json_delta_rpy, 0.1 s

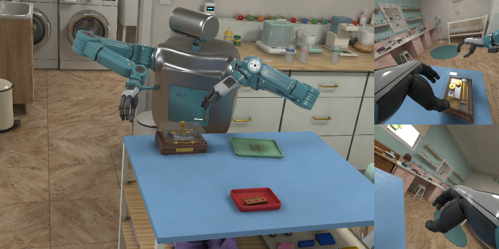R 559 -157 939, 49 13 -86, 87 -13 47, 41, tips 15 19 124, 24 75 125, 6 75 126. L 441 137 1011, -17 -45 -88, -94 34 1, 59, tips 15 -10 124, 24 -84 126, 6 -84 125. Base. Camera 2238 412 1680, -90 -18 -39, -23 97 9

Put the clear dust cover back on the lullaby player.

{"right": {"grip": 0.42}, "left": {"position": {"x": -3.8, "y": 10.1, "z": 3.5}}}
